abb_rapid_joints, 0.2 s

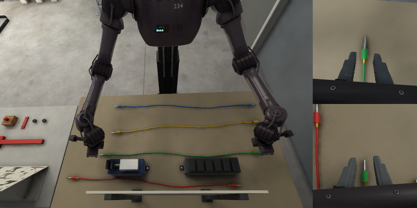R joints 28 24 -7 65 -46 -88 129, 572 -407 90, 4 -39 -92, -100 -6 -2, 29. L joints 29 26 -4 62 -49 -85 129, 571 440 93, 4 37 -93, 100 -4 3, 29. Torso joints 892. Base. Camera 789 -27 922, -50 -5 -86, 0 100 -6
T_ROB_R: MoveAbsJ [28.1,23.7,-6.5,65.3,-46.2,-87.9,128.7], vmax, fine, tool0;
T_ROB_R: g_MoveTo 29.2;
T_ROB_L: MoveAbsJ [29.2,26.4,-4.4,62.5,-49.1,-84.7,129.3], vmax, fine, tool0;
T_ROB_L: g_MoveTo 29.2;
Set_torso [892.3];
Set_base [0.0,0.0,0.0];

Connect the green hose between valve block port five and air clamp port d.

T_ROB_R: MoveAbsJ [30.2,22.7,-7.3,62.1,-45.0,-88.3,128.3], vmax, fine, tool0;
T_ROB_L: MoveAbsJ [31.9,26.1,-6.6,58.0,-46.8,-84.7,128.6], vmax, fine, tool0;
Set_base [0.0,-0.1,0.0];
